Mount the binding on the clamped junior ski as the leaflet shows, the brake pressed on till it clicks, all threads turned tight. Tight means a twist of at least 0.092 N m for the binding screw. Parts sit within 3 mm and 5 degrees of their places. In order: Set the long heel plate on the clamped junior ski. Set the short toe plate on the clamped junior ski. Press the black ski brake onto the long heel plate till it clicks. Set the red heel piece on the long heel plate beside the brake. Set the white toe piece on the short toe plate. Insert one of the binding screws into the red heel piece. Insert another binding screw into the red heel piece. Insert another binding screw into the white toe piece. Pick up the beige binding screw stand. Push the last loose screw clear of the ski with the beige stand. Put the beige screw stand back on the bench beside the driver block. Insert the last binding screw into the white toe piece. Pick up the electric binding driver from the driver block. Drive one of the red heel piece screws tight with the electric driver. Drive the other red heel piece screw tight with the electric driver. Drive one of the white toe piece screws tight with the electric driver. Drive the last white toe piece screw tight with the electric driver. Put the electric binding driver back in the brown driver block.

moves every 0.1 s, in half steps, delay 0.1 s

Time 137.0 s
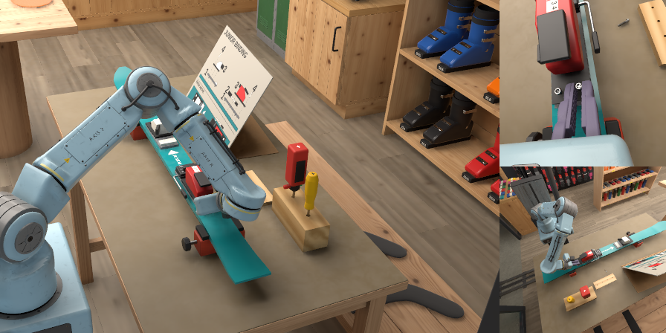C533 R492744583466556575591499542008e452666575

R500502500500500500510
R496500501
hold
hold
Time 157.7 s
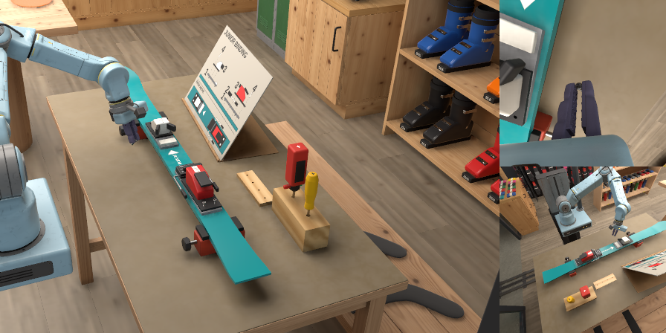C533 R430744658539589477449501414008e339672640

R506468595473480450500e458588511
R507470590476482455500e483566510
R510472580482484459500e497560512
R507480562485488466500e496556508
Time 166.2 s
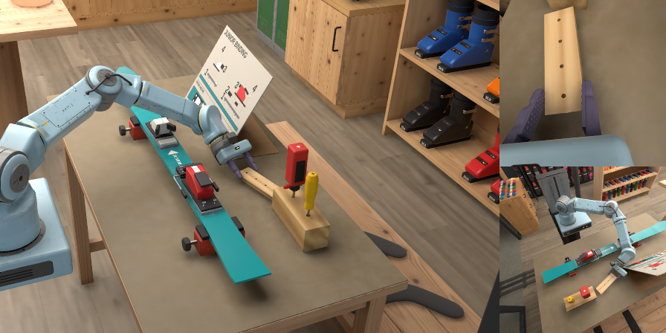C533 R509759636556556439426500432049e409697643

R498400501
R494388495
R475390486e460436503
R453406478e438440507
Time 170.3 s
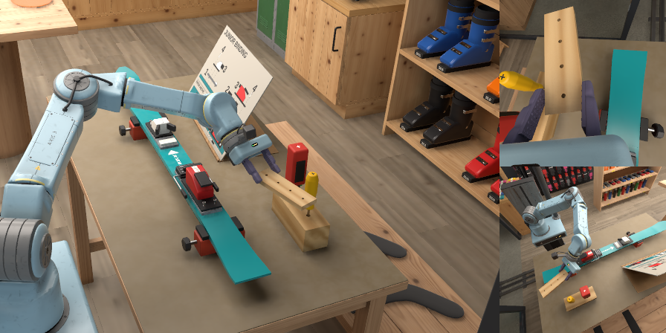C533 R515708561556556439427500432049e408671581

R437432472e432474493
R436438471e433476490
R440446473
R449454476e449484488
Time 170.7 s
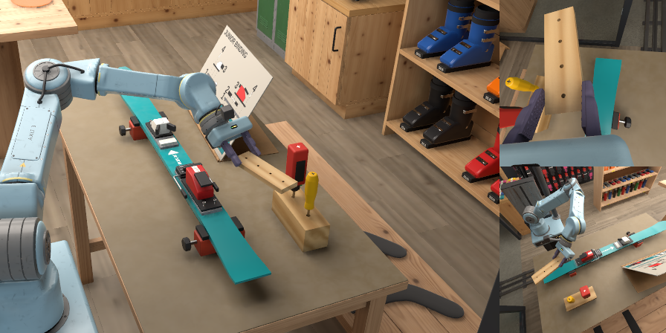C533 R504696556556556439427500432049e394664578

R464466482e462500496
R474476489e474504499
R487488492
hold
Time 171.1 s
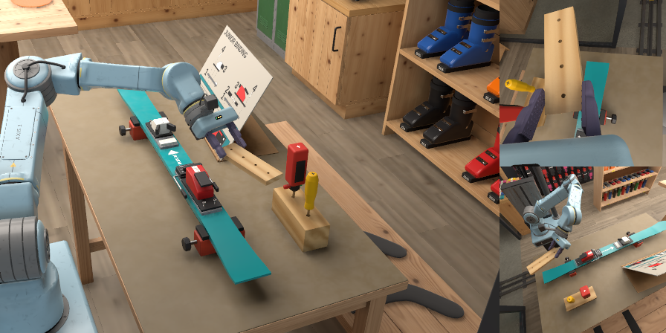C533 R498691553556556439427500432049e388664577

hold
hold
Re501510504
Re501532514
Re503550520
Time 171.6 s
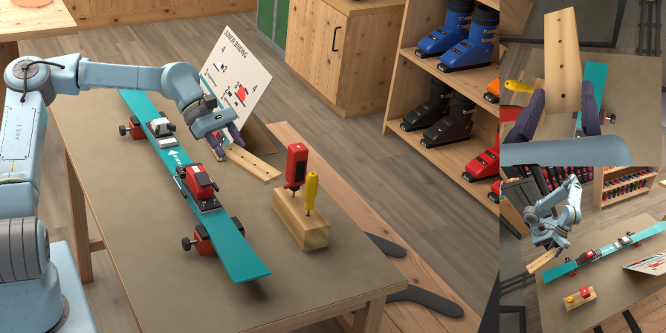C533 R498691553556556439427500432049e388667579

Re506554521
Re507556520
Re512558519
R500500500e513560518
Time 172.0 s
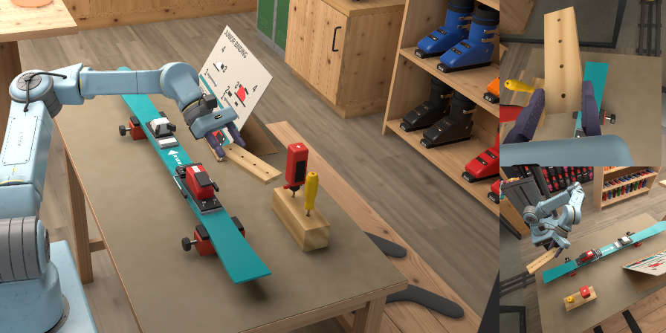C533 R498691553556556439427500432049e389679583

Re516558515
R500502503500498500500e510546510
R499504508500488500500e488512501
R496508518500476500500e463474490
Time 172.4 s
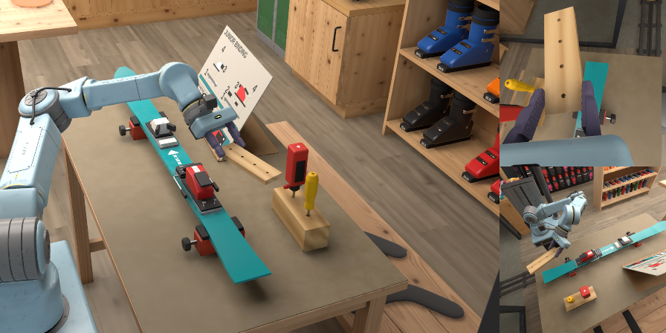C533 R498691554558556441429500430049e390688585

R492512529500462500500e437446480
R489520538500452500500e426426468
R488522544502444499500e430418460
R486524545502440499500e440414453
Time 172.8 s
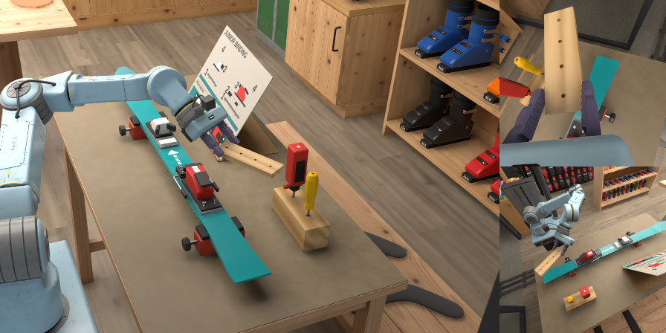C533 R496695560572556460452499413049e376673579

R484522545500444500500e458406447
R482520543500446500500
R479518536502454499500
R478518527502466499500
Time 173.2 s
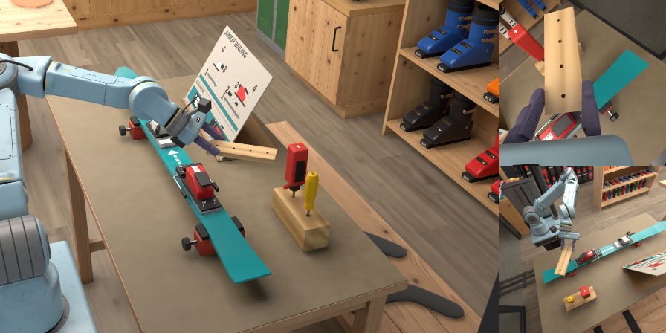C533 R492700570583556495494500400049e371651566

R476518525500472500500
R475518524500472500500
R457524522501470502500
R435532524500468503500
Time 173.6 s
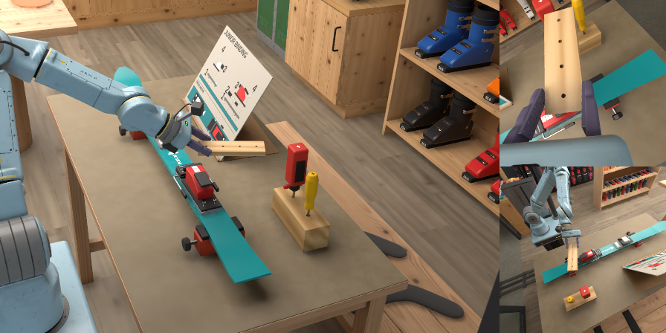C533 R487704575582556511513500401049e379630549

R418534527500470500500
R404538522501478502500
R394542515500484503500
R388544511500488503500
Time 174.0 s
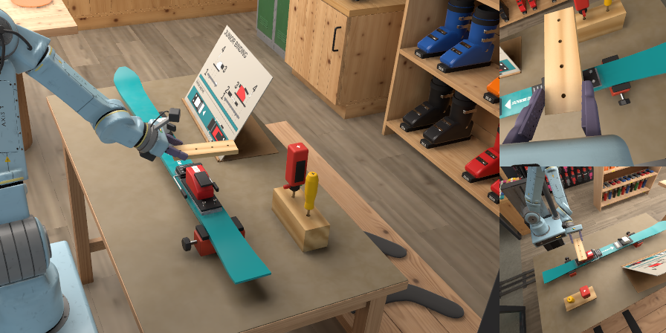C533 R468711579578557527532500405049e378622539

R390544510500492503500
R392542509498494501500e424524495
R393546507498494501500e439520496
R402556506500494503500e469516506
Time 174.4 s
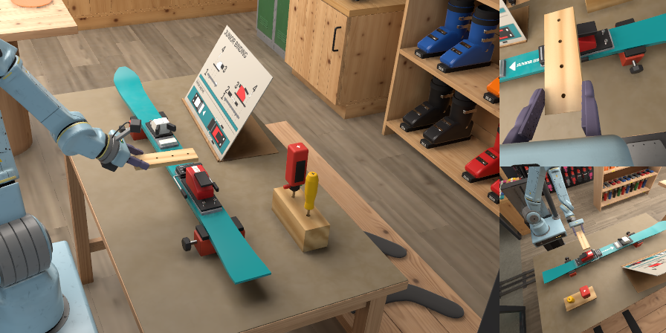C533 R444721582575558531538500408049e364626537

R418572507500496503500e472532526
R450592507e456568558
R482602506500498500500e452596579
R501600504e463600578
